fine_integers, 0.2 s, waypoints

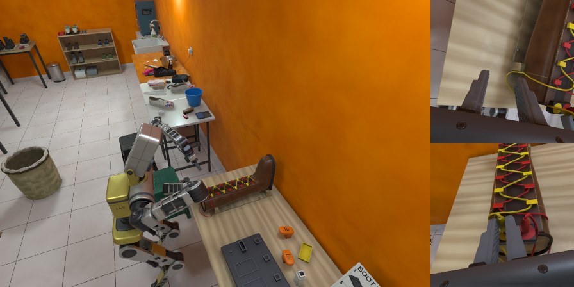R 358 17 183, 84 23 -50, 26 -96 0, 11. L 391 192 192, 39 -27 -88, 12 -93 34, 36. Base. Camera 240 -953 1286, 18 77 -61, 97 -24 -1
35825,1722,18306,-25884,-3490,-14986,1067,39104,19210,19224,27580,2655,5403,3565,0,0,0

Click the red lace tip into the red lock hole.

35826,1722,17707,-25886,-3482,-14975,0,39103,19207,19223,27578,2655,5404,3565,-9,0,-1
